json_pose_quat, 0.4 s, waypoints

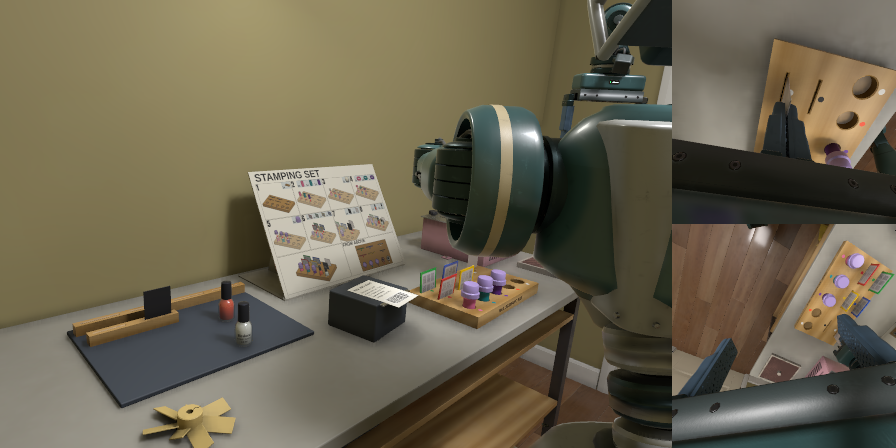R 411 -69 379, 0 0 -100, 0 100 0, 110. L 622 85 93, 0 0 -100, -64 -77 0, 0. Base. Camera -521 349 414, 97 8 -24, 9 -99 5
{"right": {"position": [0.411, -0.069, 0.379], "rotation": [0.000, 0.000, 1.000, 0.000], "gripper": 0.110}, "left": {"position": [0.622, 0.085, 0.093], "rotation": [0.002, 0.941, -0.338, 0.003], "gripper": 0.000}, "base": [0.000, 0.000, 0.000]}

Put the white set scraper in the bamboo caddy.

{"right": {"position": [0.411, -0.068, 0.379]}, "left": {"position": [0.624, 0.085, 0.089], "rotation": [0.001, 0.941, -0.338, 0.003]}}
